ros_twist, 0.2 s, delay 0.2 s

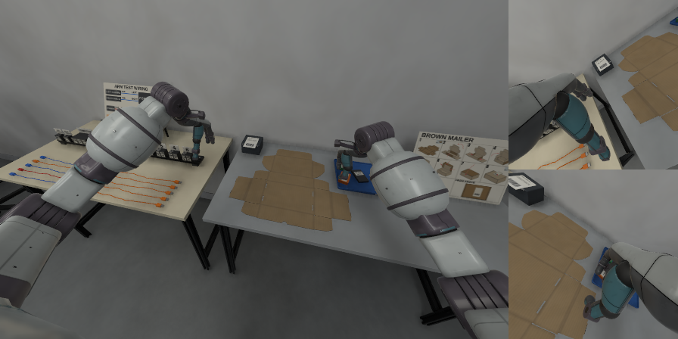R 832 -204 175, -14 0 -99, 99 1 -14, 34, tips 23 20 141, 24 94 138, 8 54 93. L 742 380 273, -11 0 -99, -99 0 11, 119, tips 21 14 152, 30 -130 154, 6 -130 154. Base. Camera 169 20 718, 73 18 -66, 24 -97 0

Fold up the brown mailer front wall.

right_twist: {linear: {x: 0.039, y: -0.043, z: -0.217}, angular: {x: -0.01, y: 0.05, z: -0.01}}
right_gripper: {position: 0.031}
right_thumb: {thumb_x: 0.001, thumb_y: 0.001, thumb_z: -0.018}
right_index: {index_x: -0.003, index_y: 0.000, index_z: 0.001}
right_middle: {middle_x: 0.003, middle_y: -0.002, middle_z: -0.004}
left_twist: {linear: {x: 0.090, y: -0.154, z: -0.159}, angular: {x: 0.03, y: 0.07, z: -0.01}}
left_gripper: {position: 0.119}
left_thumb: {thumb_x: 0.000, thumb_y: 0.000, thumb_z: 0.000}
left_index: {index_x: 0.000, index_y: 0.000, index_z: 0.000}
left_middle: {middle_x: 0.000, middle_y: 0.000, middle_z: 0.000}
cmd_vel: {linear: {x: 0.000, y: 0.000}, angular: {z: 0.00}}
